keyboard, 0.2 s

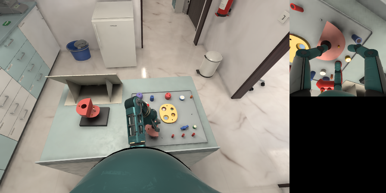R 17 773 342, 0 100 0, -100 0 1, 62, tips 0 -39 153, 34 20 152, -34 20 153. Base. Head -5 54. Camera 1722, 0 81 58, 100 0 0

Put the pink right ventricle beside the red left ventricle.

> a1 f8 w1
